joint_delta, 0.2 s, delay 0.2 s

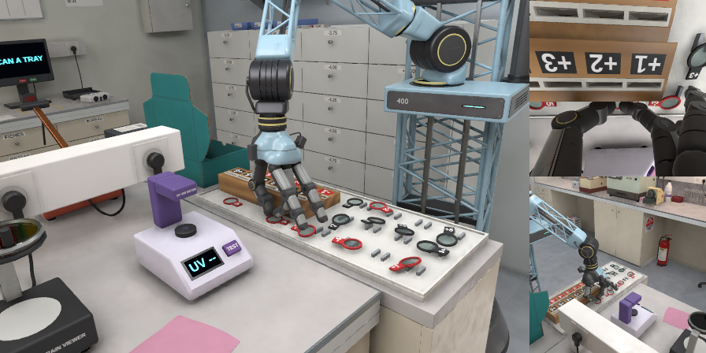R joints 40 56 48 97 -52 46 -52, 784 -81 38, 10 4 -99, 13 99 5, 4, tips 0 -15 173, 30 113 166, 0 12 174, -30 115 165. Torso joints 597. Camera 1427 468 430, -70 -62 -35, -65 76 -5

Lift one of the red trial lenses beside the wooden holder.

R500500500500500500500503t500500503i500511491m500502504r500510492
